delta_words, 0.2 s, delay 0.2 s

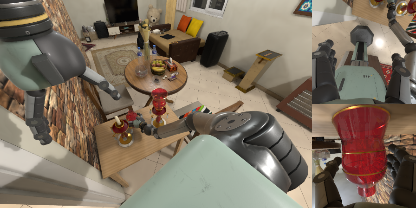R -195 784 555, -64 36 68, -73 0 -68, 104, tips 0 -62 145, 23 61 147, 0 60 146, -23 60 146. L -156 191 156, 0 100 0, 78 0 63, 126, tips 0 76 145, 23 -74 147, 0 -74 147, -23 -74 147. Base. Camera 862, 0 74 67, 100 0 0

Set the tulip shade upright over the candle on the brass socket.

R right 1 down 1 near 2 close 7t500499500i500490500m500496500r500490500 L right 0 B500500500
